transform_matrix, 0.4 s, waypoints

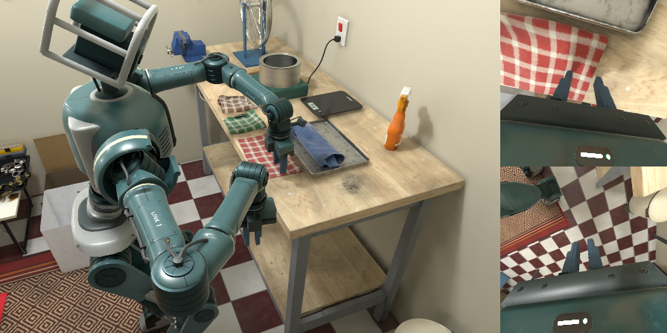R 283 -315 923, 0 0 -100, 98 -18 0, 16. L 479 -43 916, 6 6 -100, 0 -100 -6, 41. Base. Camera 68 -913 1647, 26 75 -61, 94 -34 -1
right matrix: 0.179 0.984 0.000 0.283 0.984 -0.179 0.000 -0.315 0.000 -0.001 -1.000 0.923; gripper: 0.016
left matrix: 0.998 0.004 0.065 0.479 0.001 -0.998 0.059 -0.043 0.065 -0.059 -0.996 0.916; gripper: 0.041
base: 0.000 0.000 0.000

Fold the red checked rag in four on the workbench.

left matrix: 0.998 0.005 0.065 0.483 0.001 -0.998 0.059 -0.044 0.066 -0.059 -0.996 0.902
